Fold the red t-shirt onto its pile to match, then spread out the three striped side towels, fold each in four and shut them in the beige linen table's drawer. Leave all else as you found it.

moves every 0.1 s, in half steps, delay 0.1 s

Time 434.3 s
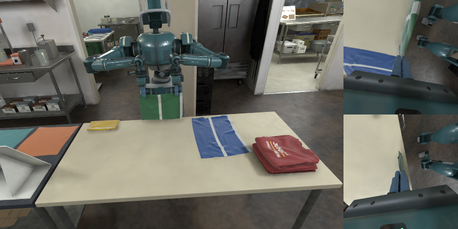C532 R451637521500600500497500600002e377588531 L502635520500600500497500600002e573594540

R499516560 L499516560
R500528554 L498528554
R499546540 L498546538
R499556524 L499556524
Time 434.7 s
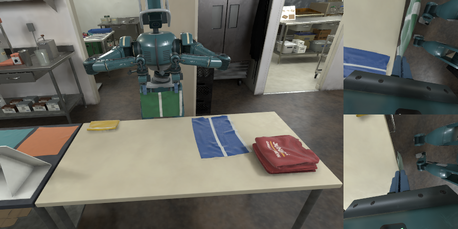C532 R451641533499600500497500600002e376592532 L502639532500600500497500600002e574598542

R501552512 L500552514
R499538506 L499538506
R500520502 L500520502
hold
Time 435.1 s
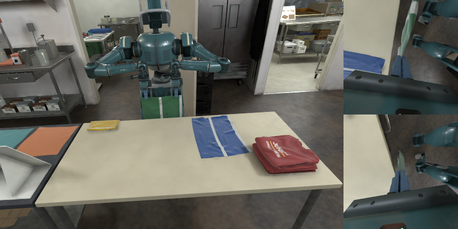C532 R451651536499600501497499600002e376596533 L502649535501600501497499600002e575602544

R500500500
hold
L500500500
hold
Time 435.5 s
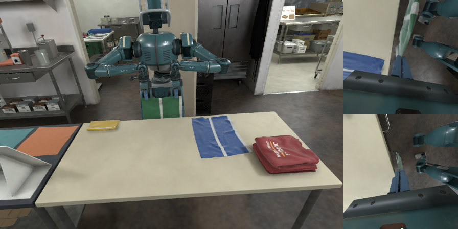C532 R451651536499600501497499600002e376597533 L502649535500600501497499600002e575602544

hold
hold
hold
R501512494 L501512494
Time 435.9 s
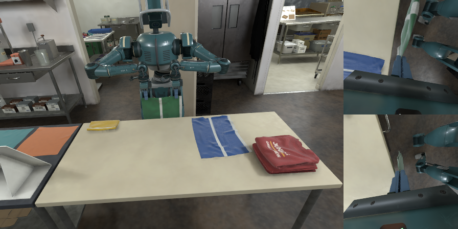C532 R451651536499600501497499600002e376596533 L502649535500600501497499600002e575602544

R501526488 L499528488
R501540478498502498500 L501542478
R502550468 L500550468
R501550458 L501552458
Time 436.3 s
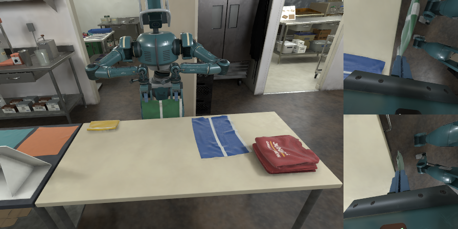C532 R451658533500600500498500600002e376600534 L502656531500600501497499600002e574606545

R502548452 L501548454498502502500
R502542448 L502542450
R502536444 L500536446
R501528440e515500492 L501530440500500500500
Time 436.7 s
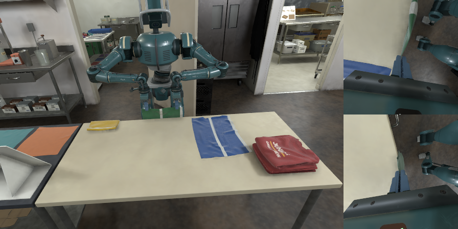C532 R452668521500600500498500600002e378604534 L502667519500600500498500600002e572609544

R501522438 L501524438
R501516436 L501518436
R502514434 L502514434e478494483
R502514434 L502512434
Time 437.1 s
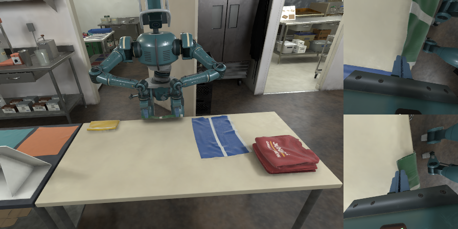C532 R452673507500600501498499600002e382604532 L502671505500600501498499600002e567609541

R502514434 L501512436
R502512434 L502512434
R502510434 L502512434
R502512434 L502514434
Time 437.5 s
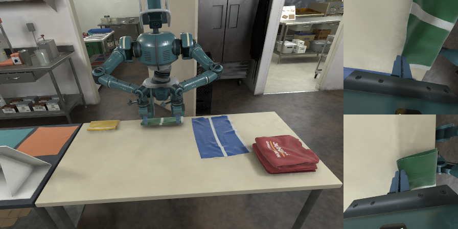C532 R452675494500600501498499600002e388605529 L503674493500600501498499600002e561609537

R502514434 L501516436
R501518436 L501518436
R501518438 L501518440
R502516450 L502516452
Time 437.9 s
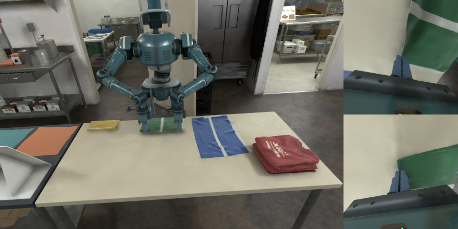C532 R452679481501600501498499600002e397606527 L503677479500600501498499600002e551610533

R502512464 L500512464
R502508482 L500508480
hold
R500500500
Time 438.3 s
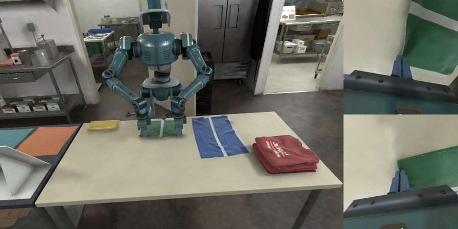C532 R453681474501600500498500600002e402607527 L503680472500600500498500600002e546610532

hold
R498500500500500500510 L500500500500500500506
R500500498500498502506
R500502498500498502518 L500500500500498498518
